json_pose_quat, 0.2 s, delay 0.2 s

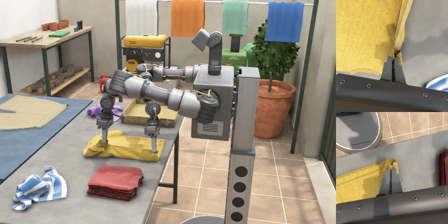R 329 79 60, -11 35 -93, 1 93 35, 2. L 595 81 90, 10 11 -99, -1 99 11, 3. Base. Camera -21 1690 923, 16 -92 -37, -98 -18 1
{"right": {"position": [0.329, 0.079, 0.060], "rotation": [0.056, 0.003, -0.982, -0.180], "gripper": 0.002}, "left": {"position": [0.595, 0.081, 0.090], "rotation": [0.051, -0.003, 0.997, 0.055], "gripper": 0.003}, "base": [0.000, 0.000, 0.000]}

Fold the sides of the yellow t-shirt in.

{"right": {"position": [0.328, 0.056, 0.049], "rotation": [0.030, 0.003, -0.971, -0.237], "gripper": 0.000}, "left": {"position": [0.600, 0.043, 0.071], "rotation": [0.081, -0.004, 0.993, 0.086], "gripper": 0.000}}
